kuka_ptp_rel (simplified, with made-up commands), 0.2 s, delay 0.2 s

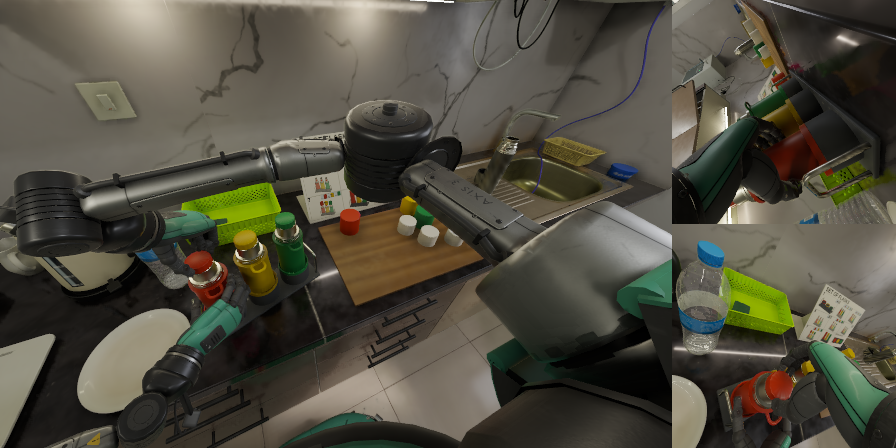R joints 98 -1 -94 89 63 -104 119, 440 100 219, 1 1 -100, 85 -53 0, 37, tips 11 20 124, 24 72 125, 6 73 125, -10 43 56, -22 42 51. L joints 59 60 -108 127 -55 -49 30, 432 98 106, 98 12 -17, -12 99 1, 61, tips 15 -9 124, 21 -84 125, 4 -85 126, -12 -85 122, -27 -84 109. Torso joints 346. Base. Head -23 40. Camera 94 -32 551, 68 -30 -67, -39 -92 1

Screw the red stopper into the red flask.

R: PTP_REL {A1 -0.01, A2 -0.33, A3 -0.04, A4 -0.40, A5 0.00, A6 -0.01, A7 -0.09}
R: GRIP(21.6)
R: SET_thumb({thumb_x 3.5, thumb_y -5.2, thumb_z 2.4})
R: SET_index({index_x 0.3, index_y 3.6, index_z 1.0})
R: SET_middle({middle_x 0.0, middle_y 3.0, middle_z 1.4})
L: PTP_REL {A1 -0.01, A2 0.22, A3 -0.02, A4 -0.01, A5 -0.26, A6 0.14, A7 0.32}
L: GRIP(46.3)
